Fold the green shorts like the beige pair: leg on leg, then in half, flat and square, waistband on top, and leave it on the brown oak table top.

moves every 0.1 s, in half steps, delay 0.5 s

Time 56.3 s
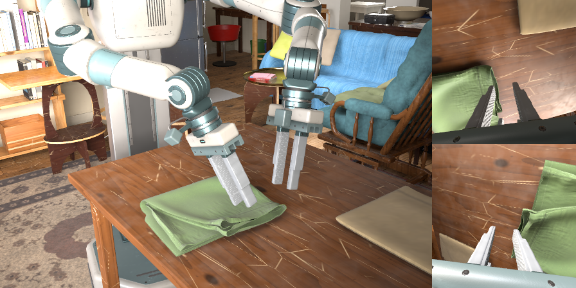C521 R511615466541591490446533577039e414542522 L533614483484596475557488418038e555535583

R483488509502500501500 L490500517501500498500
R475484511502500504505 L487500527504498498500
R465478517 L480500535
R456472521504500505506 L475502543506500497500
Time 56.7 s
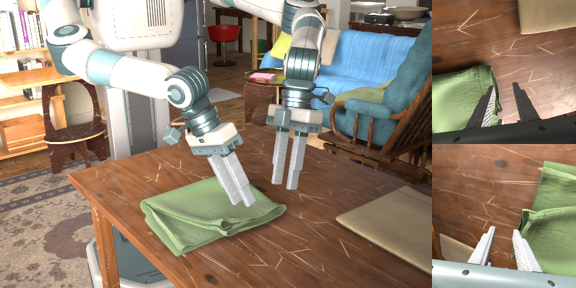C521 R510614466541591490446533577042e414542522 L533614483484596475556488418038e555535583

R444464525506502506500 L471502555507500495500e517484510
R435458529508502507508 L466502563510500494503
R425456533507502508500 L462504570510498494500
R419452536508500509508 L459506575512498495500
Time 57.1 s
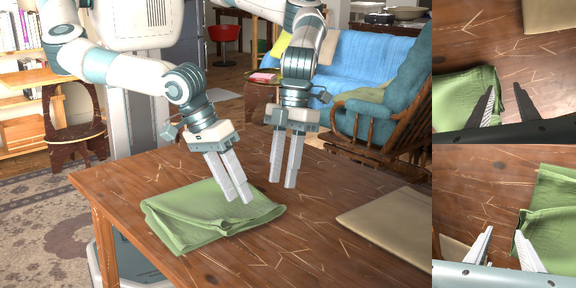C521 R508612467539591490445532578049e410541521 L531614486485596476557488419041e558534585

R415454539508500509500 L455508578513498494500
R412456539508500509505 L455508578515500495500
R411458538508500509500 L453512581515500495500
R411458538506500510505 L450518582515500495500
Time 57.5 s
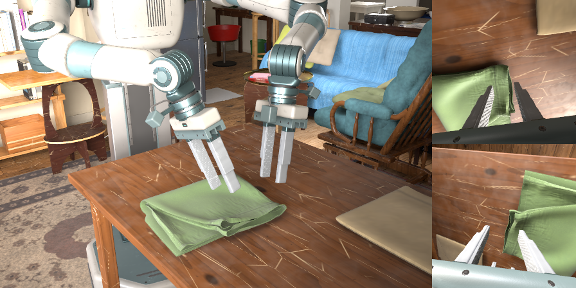C521 R498606471536593493445528579063e398538517 L526614495488597480557490418044e561532588

R411460538506500510500 L450528582515500495500
R410462540506500510505 L454538575516500493500
R408464539506500510500 L468546555
R408464539506500510505 L481550533509500496500
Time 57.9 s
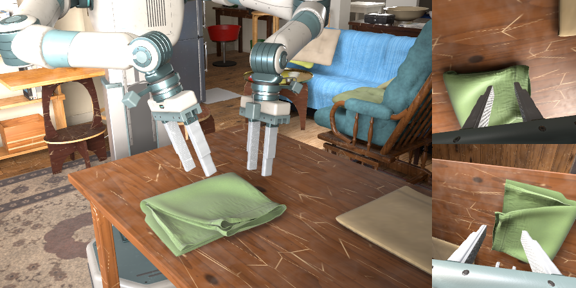C521 R484598477531595496444522580076e385534514 L519616507492599487557494418044e564531590

R407468541504500509500 L493552517
R407468541503502511504 L499552506
R411472538504502509500 L498548503
R416474537504500509503 L499544502
